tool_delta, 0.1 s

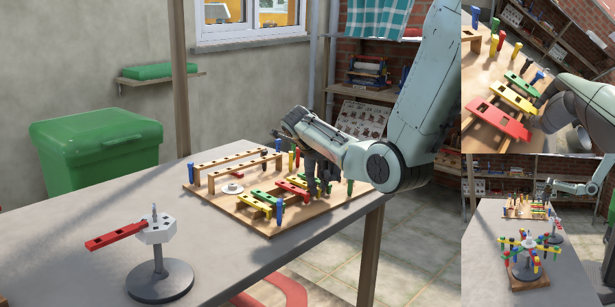R 254 530 1140, 0 100 0, 79 0 62, 7, tips 20 38 148, 21 75 150, 8 53 89, -14 49 80. Base. Camera 582, -1 34 94, 100 2 0

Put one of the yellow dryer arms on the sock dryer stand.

R500500501500500500496t500502500i501496500m500500500r500500500 B500500500
